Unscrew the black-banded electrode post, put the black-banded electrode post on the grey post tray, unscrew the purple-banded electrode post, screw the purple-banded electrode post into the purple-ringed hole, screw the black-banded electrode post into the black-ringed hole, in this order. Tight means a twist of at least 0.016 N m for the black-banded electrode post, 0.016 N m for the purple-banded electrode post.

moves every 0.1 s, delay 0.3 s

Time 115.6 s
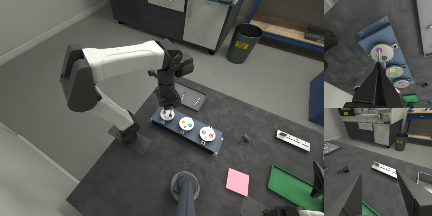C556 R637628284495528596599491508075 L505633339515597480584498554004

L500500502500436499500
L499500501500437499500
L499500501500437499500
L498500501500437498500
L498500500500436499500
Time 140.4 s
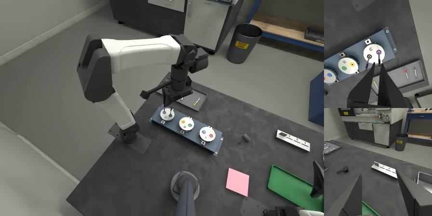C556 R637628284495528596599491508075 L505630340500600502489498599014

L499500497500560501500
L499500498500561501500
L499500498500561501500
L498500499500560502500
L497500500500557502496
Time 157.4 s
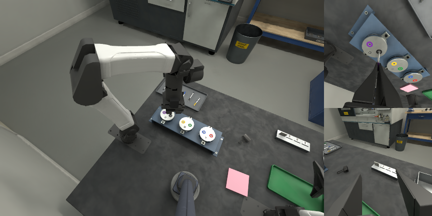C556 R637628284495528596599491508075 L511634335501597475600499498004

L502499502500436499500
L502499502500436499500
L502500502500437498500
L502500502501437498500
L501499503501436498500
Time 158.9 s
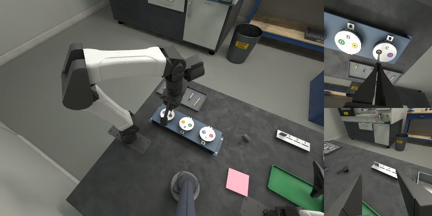C556 R637628284495528596599491508075 L510634336503596527402498518004

L498499500501460500500
L498499501501481500500
hold
hold
L499499501501500501510
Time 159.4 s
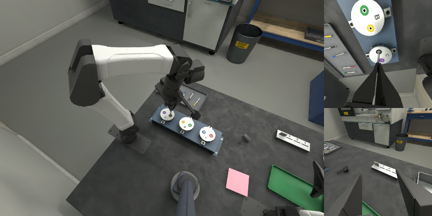C556 R637628284495528596599491508075 L510634336485596522416500447004

hold
hold
hold
L499500501501503500500
L500500502501522500500
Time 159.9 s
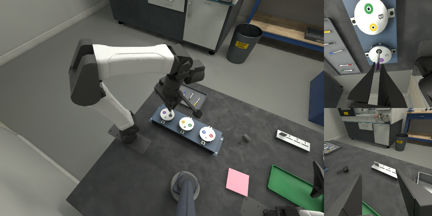C556 R637628284495528596599491508075 L510634336485596523416500445014

L500500504501545501500
L501500504501559501500
L502500503500563501500
L503500502500563501500
L504500502500563501500
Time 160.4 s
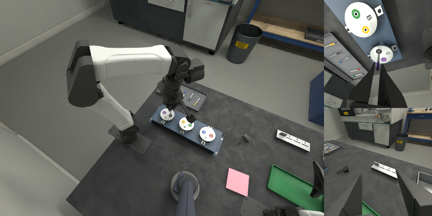C556 R637628284495528596599491508075 L510634337499596528400499499014

L504500501501564501500
L503500500500564501500
L503500499500564501500
L503500498500564501500
L502500498500563501500
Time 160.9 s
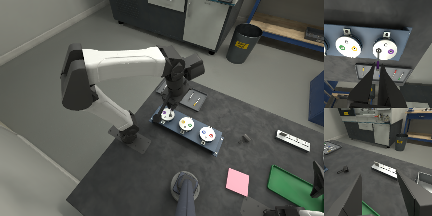C556 R637628284495528596599491508075 L511634337520596519440497580014

L502500498499564501500
L501500497499564501500
L501500497499564501500
L499500496499564501500
L499500496499563501500
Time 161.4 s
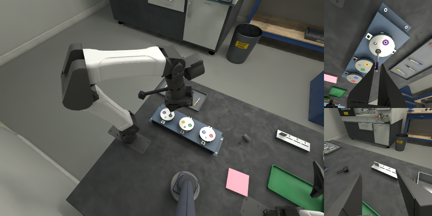C556 R637628284495528596599491508075 L512634337524597493539497592014

L498500496499564501500
L498500497499560501496
L498499498499540500500
L499499499500518500497
L500500500
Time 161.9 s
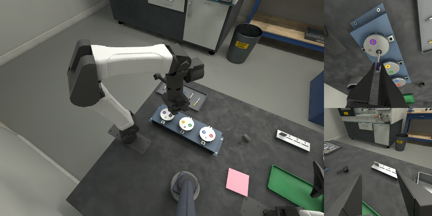C556 R637628284495528596599491508075 L511634335504597476599499512010

L500500501500501500497
hold
L500500501500496500500
L502500502501476500504
L502500502501454499500
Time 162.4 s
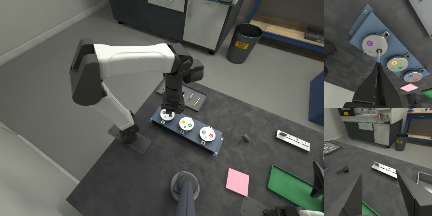C556 R637628284495528596599491508075 L511634335500597475600499496004

L502500503501441499500
L502500504501437499500
L502500503501437499500
L501500503501437499500
L501500503501437499500
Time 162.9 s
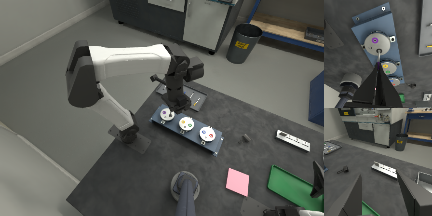C556 R637628284495528596599491508075 L512634335517597481579498561004

L500500503500437498500
L500500503500437498500
L500500502500436498500
L499500502501436499500
L498500501501436499500
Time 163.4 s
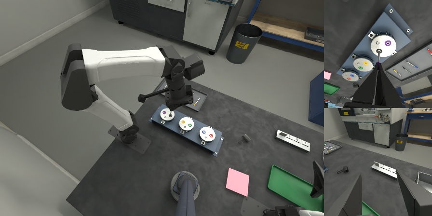C556 R637628284495528596599491508075 L512634337526597506488497599004

L498500501501437499500
L497500500500436498500
L497500500500436498500
L497500499501438499500
L498500498500438499500
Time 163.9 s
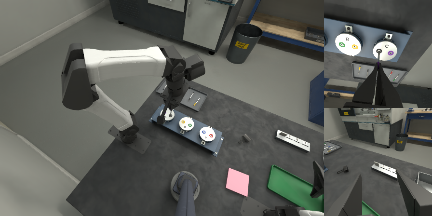C556 R637628284495528596599491508075 L511634337509596526407498538004

L498500498500441499500
L498500498500460500500
L499500499500481500500
hold
hold
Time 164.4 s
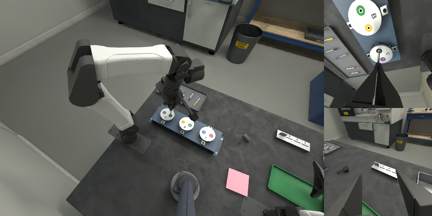C556 R637628284495528596599491508075 L510634336486596524414500449004

L500500500500499500510
hold
hold
hold
L500500500500512501500
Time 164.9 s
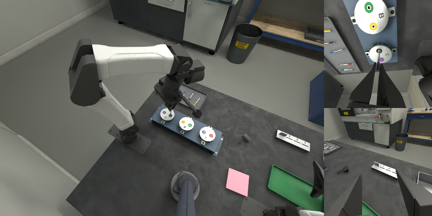C556 R637628284495528596599491508075 L510634336485596523417500445014

L501500501500535501500
L502500503500553501500
L502500503500561501500
L503500503500563501500
L503500502500563501500
L504500501500563500500
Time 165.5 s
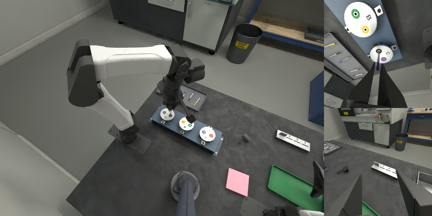C556 R637628284495528596599491508075 L510634337496596528401499489014

L503500500500563500500
L503500500500564501500
L503500499500564501500
L503500498500564501500
L502500498500563501500
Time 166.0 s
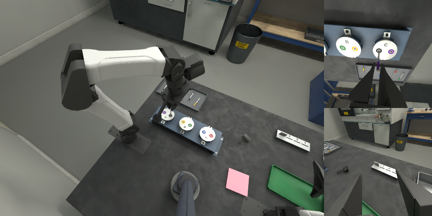C556 R637628284495528596599491508075 L511634337521596516449497586014

L501500498499564501500
L501500497499564501500
L500500496499564501500
L499500496499563501500
L498499496499564501500
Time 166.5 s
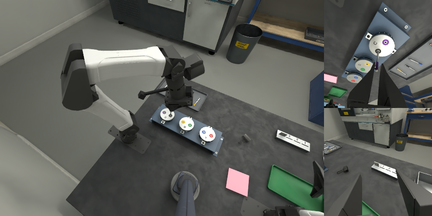C556 R637628284495528596599491508075 L512634337524597493540497592014

L498499497499564501500
L498500498499551501496
L499500498500528500500
L500500499500511500497
hold
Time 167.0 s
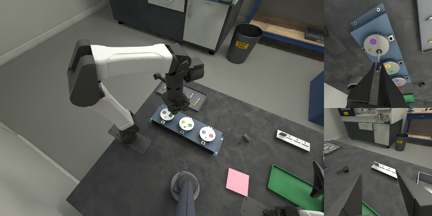C556 R637628284495528596599491508075 L511634335504597476599499512014

L500500501500501500497
hold
L501500501501487499500
L502500502501465499504
L502500503501446499500
